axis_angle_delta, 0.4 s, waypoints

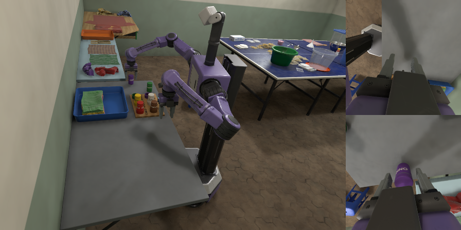R 541 -415 834, 0 0 -100, 98 18 0, 68. L 330 328 993, 0 0 -100, 98 18 0, 47. Base. Camera 471 1236 1632, -16 -81 -57, -99 11 11

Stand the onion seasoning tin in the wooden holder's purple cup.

right position: 0.0 0.0 0.0; rotation: -0.04 0.99 -0.13 0.1; gripper: 5.8
left position: 0.0 0.0 0.0
base: 0.0 0.0 0.0
